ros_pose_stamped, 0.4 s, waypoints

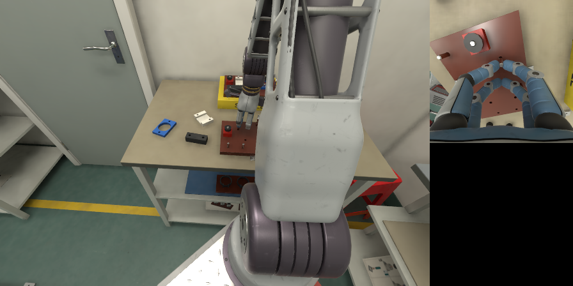R 641 -292 54, 3 1 -100, 53 -84 1, 3, tips 18 -9 147, 18 10 147, -18 7 146, -18 -6 146. Base. Camera 287 141 543, 52 -42 -74, -63 -78 0
pose: {position: {x: 0.6408, y: -0.2920, z: 0.0542}, orientation: {x: 0.960, y: 0.278, z: 0.015, w: 0.001}}
gripper: {position: 0.0030}
thumb: {thumb_x: 0.0184, thumb_y: -0.0093, thumb_z: 0.1472}
index: {index_x: 0.0184, index_y: 0.0097, index_z: 0.1474}
middle: {middle_x: -0.0184, middle_y: 0.0065, middle_z: 0.1458}
ring: {ring_x: -0.0184, ring_y: -0.0061, ring_z: 0.1460}
base: {forward: 0.0000, left: 0.0000, turn_left: 0.000}

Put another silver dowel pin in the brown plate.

pose: {position: {x: 0.6403, y: -0.2921, z: 0.0429}, orientation: {x: 0.960, y: 0.278, z: 0.016, w: 0.001}}
gripper: {position: 0.0000}
thumb: {thumb_x: 0.0184, thumb_y: -0.0042, thumb_z: 0.1450}
index: {index_x: 0.0184, index_y: 0.0022, index_z: 0.1443}
middle: {middle_x: -0.0184, middle_y: 0.0021, middle_z: 0.1439}
ring: {ring_x: -0.0184, ring_y: -0.0017, ring_z: 0.1441}
base: {forward: 0.0001, left: 0.0001, turn_left: 0.000}
